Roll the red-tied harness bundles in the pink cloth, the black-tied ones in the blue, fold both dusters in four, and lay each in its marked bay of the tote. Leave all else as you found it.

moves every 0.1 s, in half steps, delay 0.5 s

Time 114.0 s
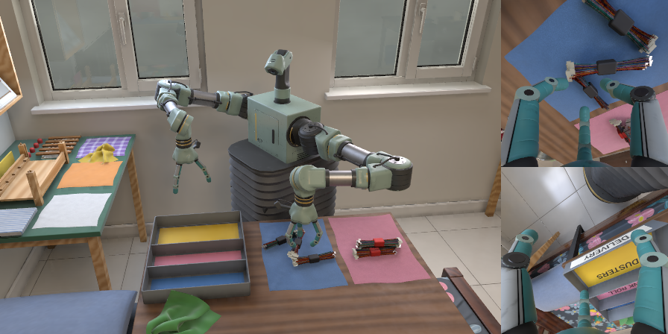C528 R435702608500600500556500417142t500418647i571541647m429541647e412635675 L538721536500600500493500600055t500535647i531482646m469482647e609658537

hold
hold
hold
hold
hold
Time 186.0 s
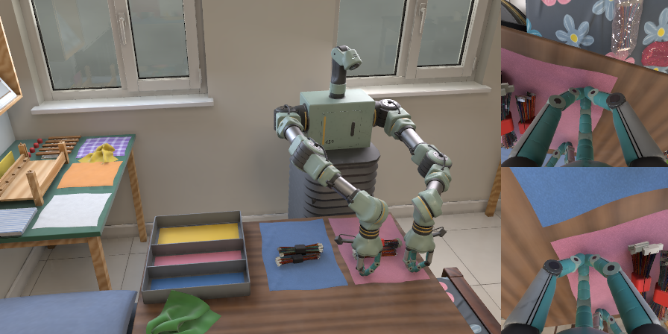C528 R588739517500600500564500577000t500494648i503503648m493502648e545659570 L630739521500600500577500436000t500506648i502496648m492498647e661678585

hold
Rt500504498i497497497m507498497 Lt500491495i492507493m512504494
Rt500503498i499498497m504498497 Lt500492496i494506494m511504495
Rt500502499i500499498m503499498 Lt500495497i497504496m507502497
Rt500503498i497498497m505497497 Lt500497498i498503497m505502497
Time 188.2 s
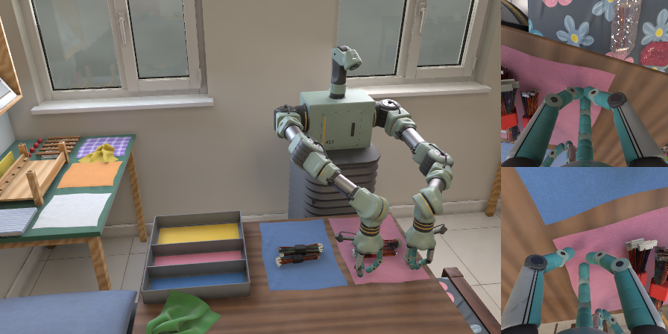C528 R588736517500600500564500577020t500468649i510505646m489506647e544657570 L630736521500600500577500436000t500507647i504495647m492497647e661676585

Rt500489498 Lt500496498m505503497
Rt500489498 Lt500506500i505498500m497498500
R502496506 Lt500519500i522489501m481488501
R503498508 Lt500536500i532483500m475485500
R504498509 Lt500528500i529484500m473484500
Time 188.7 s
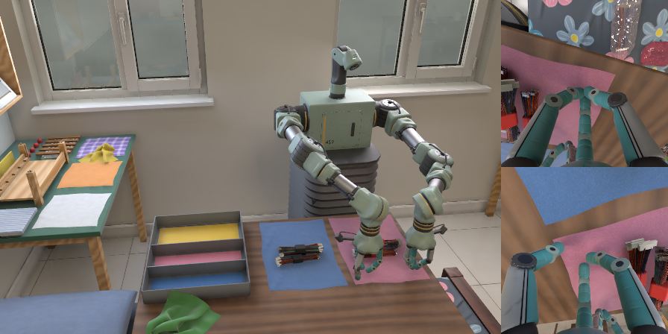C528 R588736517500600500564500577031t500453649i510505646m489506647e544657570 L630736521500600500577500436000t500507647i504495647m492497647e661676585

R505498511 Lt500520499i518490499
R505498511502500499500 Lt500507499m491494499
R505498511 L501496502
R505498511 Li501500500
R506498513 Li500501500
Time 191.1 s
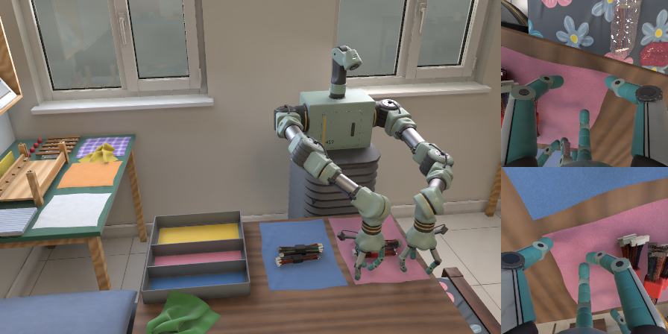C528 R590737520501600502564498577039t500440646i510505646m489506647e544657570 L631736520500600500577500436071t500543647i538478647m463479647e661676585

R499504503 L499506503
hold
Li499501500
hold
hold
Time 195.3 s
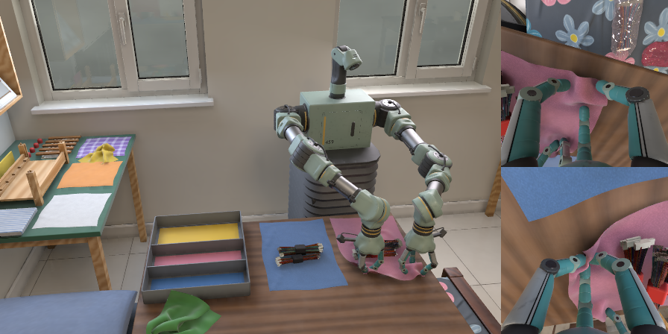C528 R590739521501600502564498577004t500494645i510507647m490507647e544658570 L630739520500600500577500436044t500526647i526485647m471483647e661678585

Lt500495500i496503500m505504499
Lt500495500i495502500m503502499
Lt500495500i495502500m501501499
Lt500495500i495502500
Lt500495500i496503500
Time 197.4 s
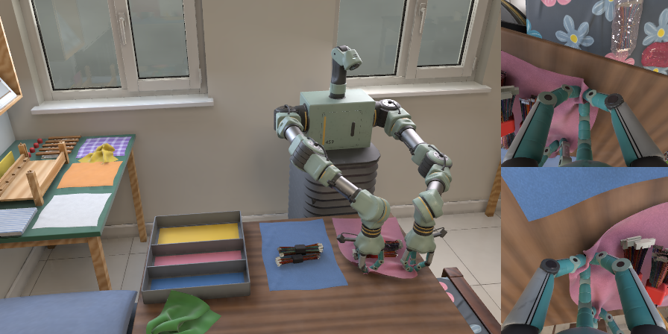C528 R590739521501600502564498577004t500494645i510507647m489507647e545658570 L631739520500600500577500436003t500502646i510491647m489493641e661678585

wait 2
R498494504497500499500 L500496504
R498488504 L502488506497500499500
R497480507496500500500 L501478509
R497472509493500500500 L502468511494500499500
R496468512491500501500 L501464513494500499500
R495466515491500501500 L501462516493500500500
R494468516491500501500i500498500 L500464519492500498500
R494470516488500500500 L501466521490500499500
R493472519486500500500 L501470523487500499500
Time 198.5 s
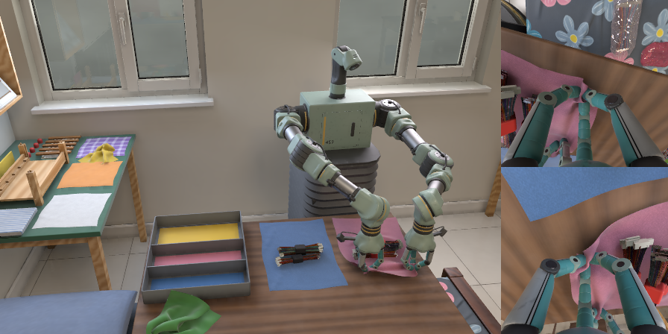C528 R590738521501600500564499577005t500495645i510508647m489508647e543656570 L631737521500600499577499436003t500502646i510491647m488493642e663677585

R492472521483500499500 L502470525485500498500e542494514
R492474524482500497500 L499472529482500497500e542494514
R492474529482500497500 L501472531482500497500e543492515
R492476531482502497500 L500474533482500497500e540492515
R493476533482502497500 L500474533482500497500e537490514
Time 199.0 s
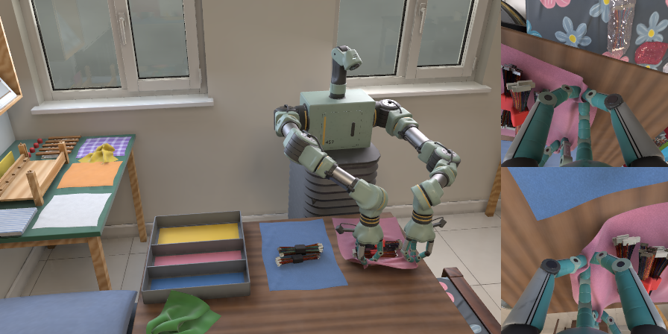C528 R589732523501600492564506577005t500496644i511508647m488508648e537649570 L631731524501600492577494436003t500502646i510491647m488493642e670676587

R491478534482502497500 L501476535482500497500e540492517
R492480536483500499500 L499478536482500497500e537490517
R491482534485500498500 L498484534485500498500e530490514
R492486529 L499486529487500499500e520492509
R493490519493500500500 Le510498505
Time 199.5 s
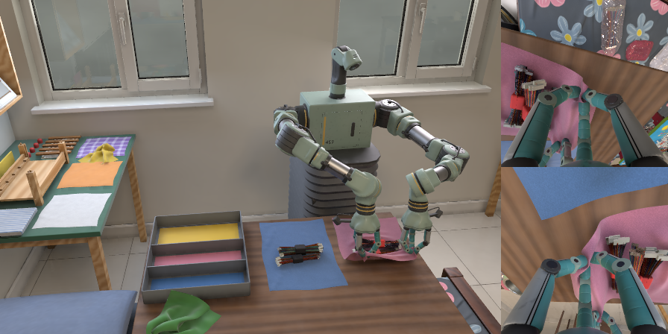C528 R588727528503598479564514575006t500496644i511508647m487509648e530642571 L631726529503598479576485437003t500502646i510491647m488493642e679674590

L502494511
hold
hold
hold
R495500508497500499500 L500498507497500499500
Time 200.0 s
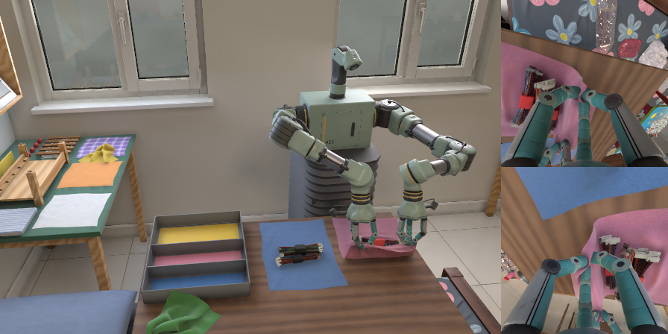C528 R587724533504596471564520574006t500497644i511508647m487509648e526637573 L630723534503595470576478439003t500502646i510491647m488493642e685672593

R494500513494500499500 L500498514494500499500e507496503
R493500523490502499500e498492504 L499500524489500498500e514494510
R492500529486502500500e498486504 L500500533486498497500e520492509
R492500536483502499500 L500500538483498496500e522492512
R493502538480500499500 L500502540482500497500e523496514
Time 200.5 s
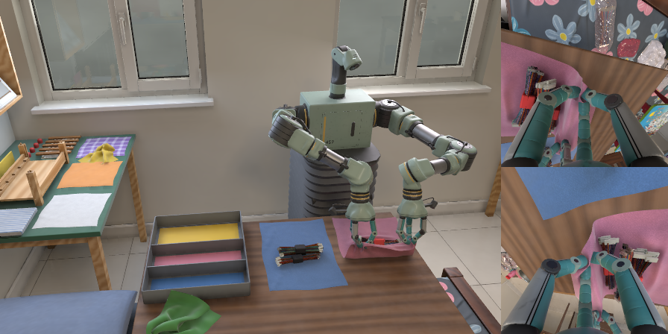C528 R587724533504595470564520574006t500497644i511508647m487510648e525636573 L630723535503595470576478439003t500502646i510491647m488493642e685672593

R492504539480500499500 L499502539482500497500e519496511
R492504539480500499500 L497506540482500497500e515494509
R492504539482502497500 L497506540482500497500e515494509
R492504539482502497500 L497506540482500497500e514488507
R492506539480502499500 L500506540481500496500e508488505
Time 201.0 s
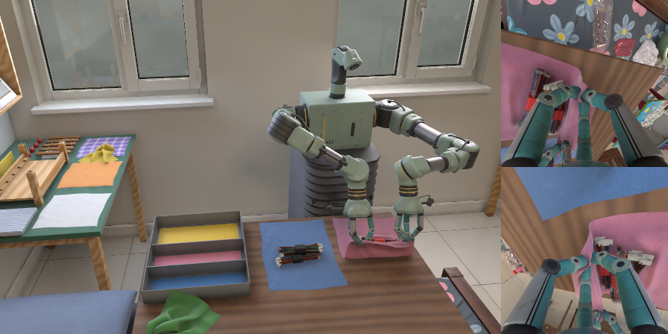C528 R587725539505592461565527571006t500497644i511508648m487510648e524634574 L630723541505592460576471442003t500502646i510491647m488493642e689671595

R494508539480500499500 L499508539479500497500e507482503
R493510538480500499500e515522493 L496510538479500497500e493450493
R493512538480500499500e512530490 L493514538480500499500e476408485
R492514536481502500500e514536489 L482514535480502499500e437358469
R494514535483502499500e520534490 L491516534483500499500e400322467
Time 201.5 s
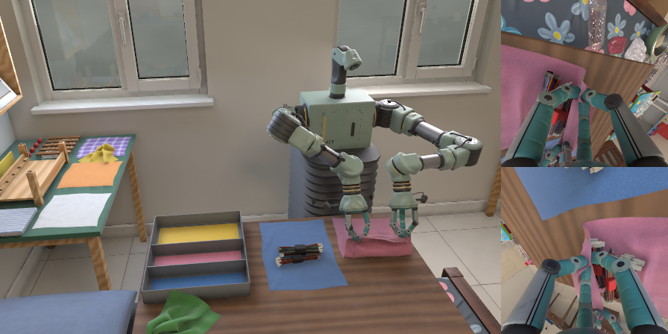C528 R586726546507586449565535567006t500497644i511508648m487510648e525633574 L629725548506586449575462446004t500502646i510491647m488492642e692669597

R497514533485502498500e534516495 L496514531487500499500e364308469
R498510527486500497500e556486502 L509508525492496495500e333316481
R499506520489500498500e558472505 L514502517e351360493
Re542474506 Li479516485e400416500
hold
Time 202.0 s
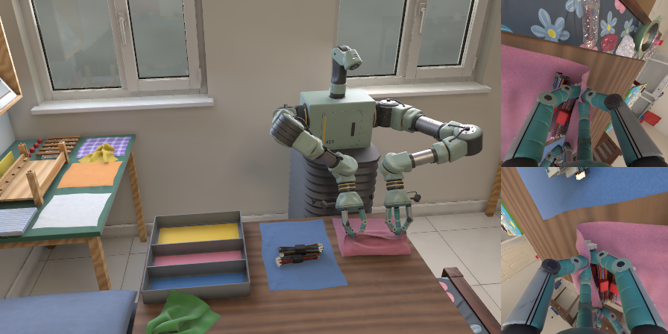C528 R585728552508579439566542562005t500497644i511508648m488508648e527637573 L627728554506578437574455451003t500502646i510491647m488493642e686651593

hold
hold
hold
hold
R497498502
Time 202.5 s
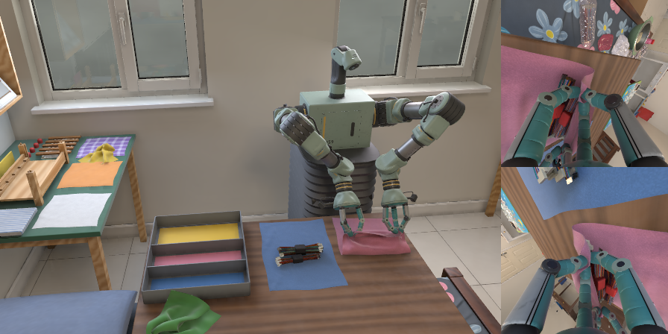C528 R585729555509575435566545560005t500497644i511508648m488509648e536634573 L628728556508576435574452453003t500502646i509491647m488492642e662625591

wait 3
R496500505504500502500 L503502505503500501500
R497502509509498503500e476512496 L505506511507504500500e524512501
R496506517518496505500e461522494 L504510517516506499500e541516505
R495510522524496508500e450530492 L503512519522508498500e551520505
R495510522524496508500e454530494 L502512518524508497500e546520506
R496508519521496508500e461526494 L502512515521506496500e538518504
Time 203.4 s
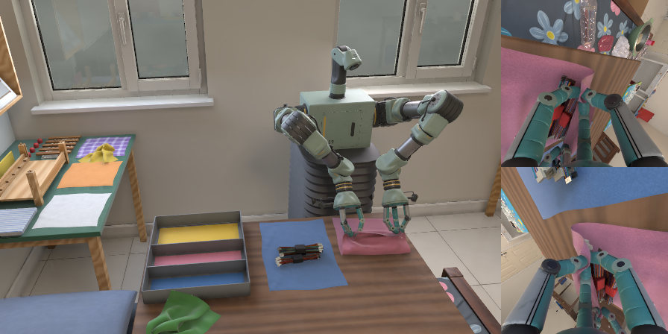C528 R585730555509576435566544561006t500497644i511508648m488510648e536634574 L628729556508577436574453453003t500502646i509491647m488492642e661625591

L502508511515504498500m508505496e525512503
R498502508508498502500 L503504508
hold
hold
R497500502
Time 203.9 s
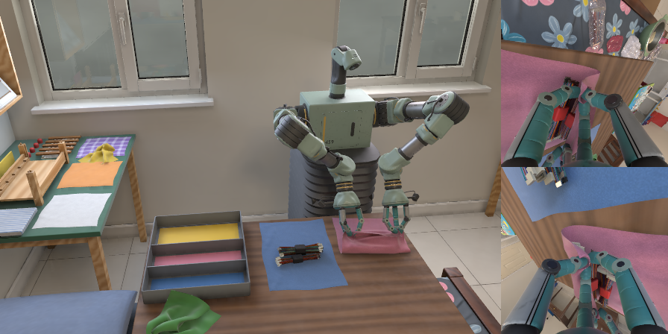C528 R585731559507583445563539567006t500497644i511508648m487509648e530638572 L628731559507583445571458444003t500502646i509491647m488493641e669627592

hold
hold
hold
Rm504495498
Rt500483504i505501499m497500499 Lt500487492i481515487m507504497
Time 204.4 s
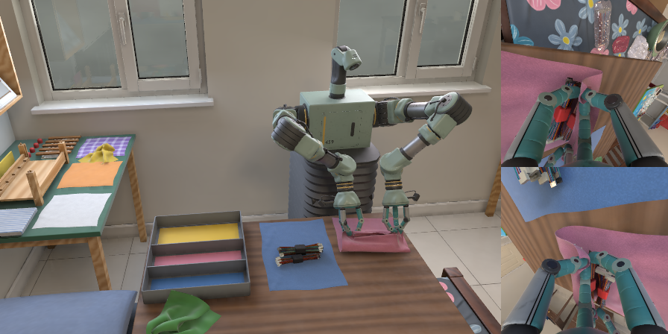C528 R585732559507585448562537569006t500497644i511508648m487509648e528639572 L629731560506585448571459442003t500502646i509490647m488493641e670627593

Rt500473503i513505498m489504498 Lt500500496i492509493m501500500
Rt500473502m487506498 Lt500516500i507501499m493496504
Rt500489500i508504500m491505500 Lt500517500i513496500m490494505
Rt500501500i502502501m497502501 Lt500522501i514493501m489493505
Rm501500501 Lt500513501i510495501
Lt500506501i504498501m497498501
hold
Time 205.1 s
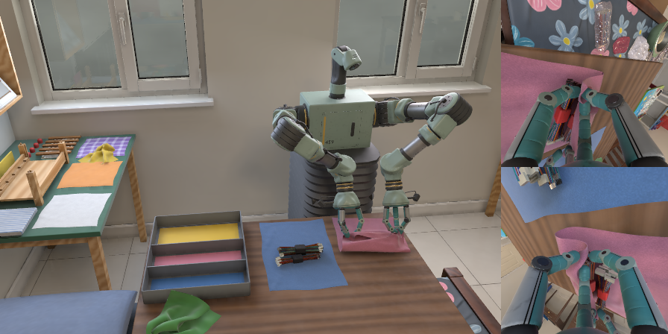C528 R584732559507585448562537569036t500471647i521512646m478512646e528639572 L629732560507585448571459442010t500510645i511493645m486492643e670628593

Li502498501m501500500
hold
Li503498501
hold
Li503497501
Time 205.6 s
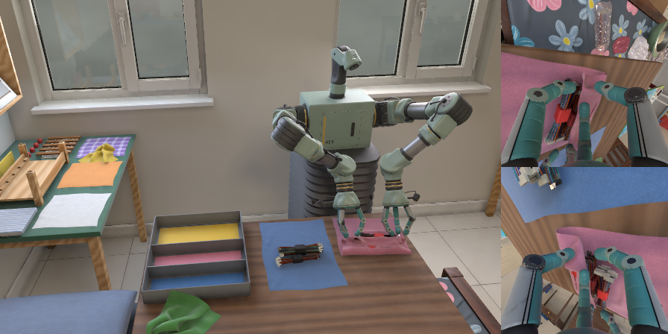C528 R584732559507585448562537569035t500474647i522513647m478512647e528639572 L629732560507585448571459442034t500525647i521488646m478487647e670628593

Li504497501
hold
hold
hold
R500498500 Li504497502
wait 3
R498498501
Rt500497500i503501500m497502500 Lt500503500i507495502m497499500
R498494501502494503500t500489500i510506500m490506500 L501496502503506498500t500511500i516490501m490495500
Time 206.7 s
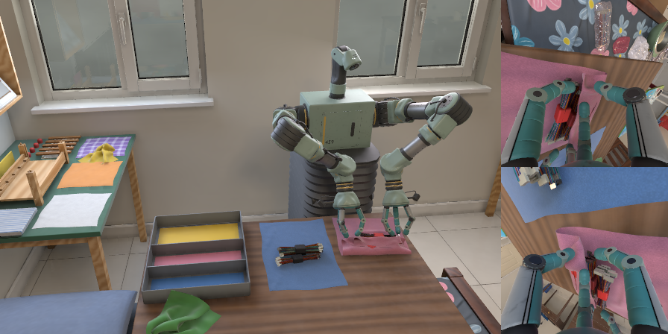C528 R584732559507585448562537569035t500474647i522513647m478512647e528639572 L629731560507585448571459442035t500525647i522488646m478487647e670628593

R500490500506488506500t500481500i517510500m483510500 L503490501507512496500t500519500i526484500m483491500e517496508
R500482496509476511500t500481500i517510500m483510500 L506484498512522492500t500519500i531481499m483490500e529490515
R501476494514468515500 L507478496518530491500i529482498e539488520
R502472492518460517500 L507474493520538490500i513493499e536484522
R502470492521458518500 L506470494523540488500i496503501e536484522
R502472492521456518500 L505472492523542488500i490507502e528488518
R502474492521456518500 L502474492524542489500i490506501e523494514
R502478489521456518500 L503478491524542489500e518500510
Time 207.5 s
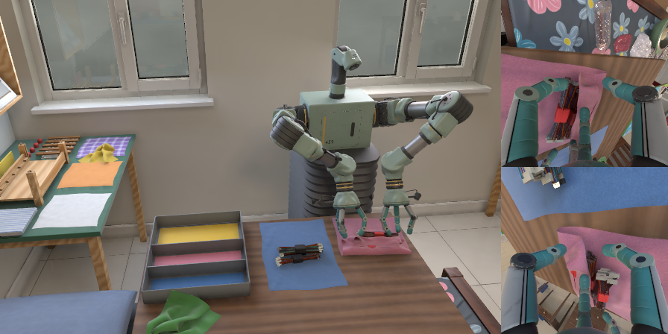C528 R584731559508588452553537576075t500454647i539523647m461523647e526636573 L629730560505588452564461434083t500546647i549471646m461477647e673626594

R504480488521456518500 L502480489524542489500e515506505
R504484488519454519500 L501484490523542488500e511514498
R504486488519454519500 L501486490523542488500e507522493
R504490488518454517500 L499490491524542489500e508528490
R504492488520456516500 L500492488524544489500e506534487
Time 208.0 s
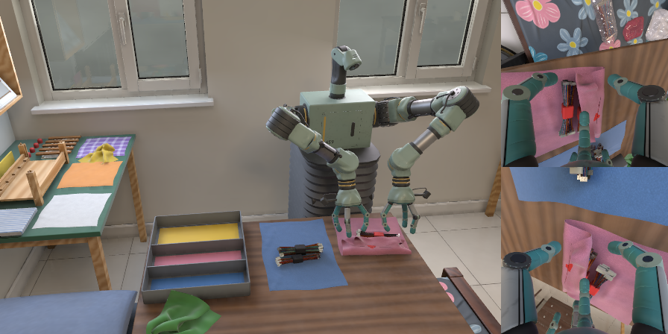C528 R585726557508594466527531591080t500452647i541524647m458524647e524628576 L630726559501594465543468416081t500548647i543475647m459476647e679623598

R505494485521454510500 L499494487523544495500e509540487
R506496484522454505500 L499498487523544499500e507542486
R507500481522452500500 L498500482522544505500
R509502477522452498500 L497504481521546508500
R510504475522452498500 L495506477521546508500
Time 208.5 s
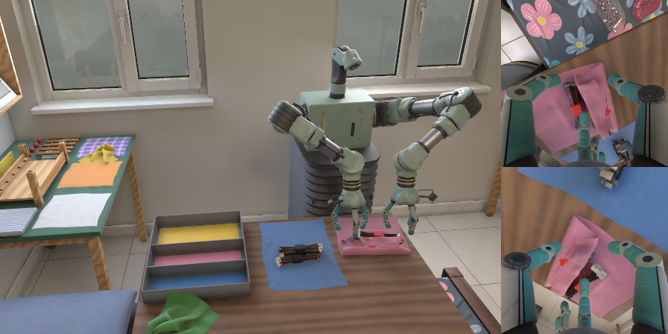C528 R585724555504598482492519598080t500452647i541524647m458524647e526626577 L631723556501598481513481403080t500548647i542476646m459476647e681627598

R512506474522452498500 L494508475520546506500
R513508475522452498500 L494510475520544506500
R511510476522452498500 L492510477520544506500
R512510478522452498500 L492512479521544508500
R510512482522454498500 L493512481521544508500
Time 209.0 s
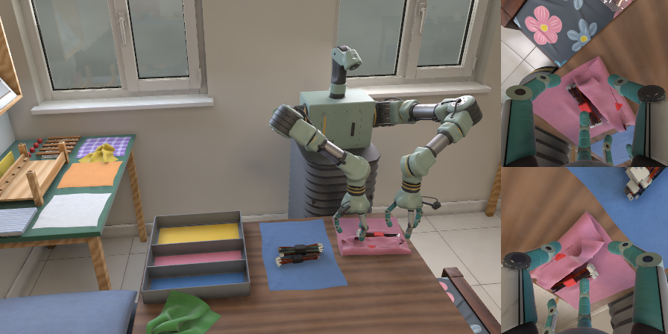C528 R587724552505600496465505594080t500452647i541524647m458524647e526631575 L631724554496600495486495401080t500548647i542476646m459476647e682633595

R507514486522454498500 L493514485521544508500
R505516490521456499500 L494516490520542509500
R503520498515466498500 L496520498515532505500
R502524506 L497524507
R498524511 L499524510
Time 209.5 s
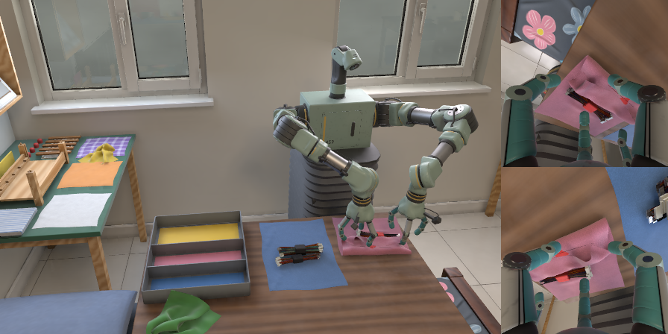C528 R590727546504599515435491576080t500452647i541524647m458524647e532639572 L629727549493599513455509411080t500548647i542476646m459476647e676640590

R497522514500498500500 L497522514
hold
hold
L499500503
R499500503
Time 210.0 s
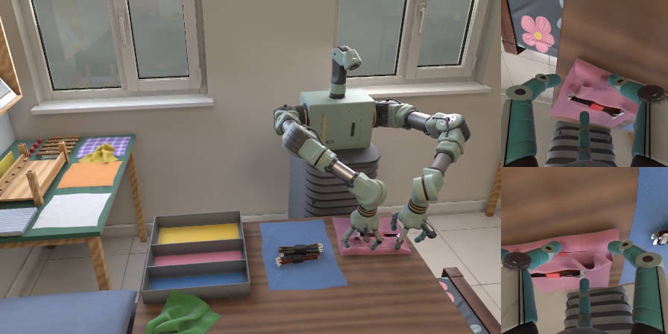C528 R590731546501597525421486560080t500452647i541524647m458524647e537646571 L629731548493597524438515423080t500548647i542476646m459476647e670645587

hold
L499498503
hold
hold
R498496508 L500498507
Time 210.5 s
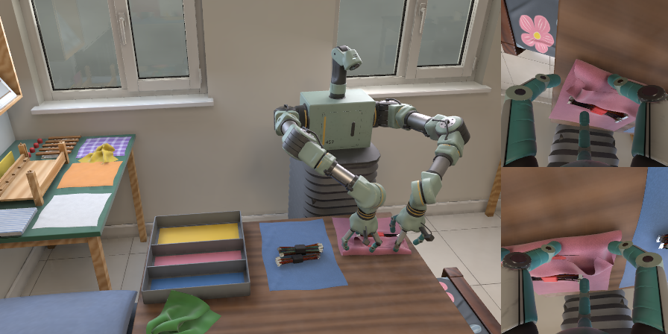C528 R590733547501597525421485560080t500452647i541524647m458524647e537647570 L628733549493597524438515423080t500548647i542476646m459476647e671647587

R497496514 L499498513
R496496524 L498498523
R496496531 L496496531t500500499
R495496537 L495496537
R494496539 L495496537
R494498542 L494498539
R494498542 L494498539
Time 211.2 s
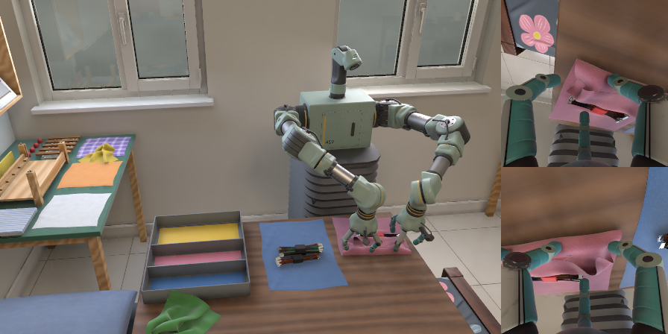C528 R590733548501597525421485560080t500452647i541524647m458524647e536646570 L628733550493597524438515423080t500548647i542476646m459476647e672646587

R494498542 L494498539t500500501
R495498541 L496498538
R495498541 L496498538
R495498541 L496498538
R494498542 L496498538
